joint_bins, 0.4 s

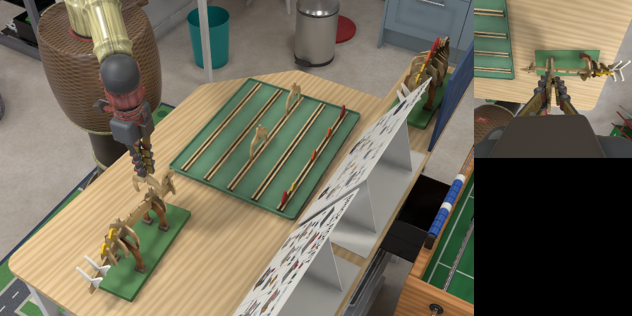R joints 25 29 25 72 1 54 -48, 646 -276 249, -1 2 -100, 39 -92 -2, 5. Torso joints 294. Base. Camera 1472 -710 1171, -53 47 -71, 69 72 -3

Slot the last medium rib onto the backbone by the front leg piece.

131 140 131 122 127 121 131 0 128 128 128 128
